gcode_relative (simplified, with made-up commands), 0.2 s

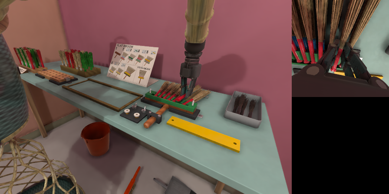R 769 -408 72, 0 0 -100, 5 -100 0, 16. Base. Camera 175 -690 355, 65 62 -45, 70 -72 2

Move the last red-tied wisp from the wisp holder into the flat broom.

G91 G1 X0.5 Y0.1 Z-9.6 A0.0 B0.0 C0.0 S12.9
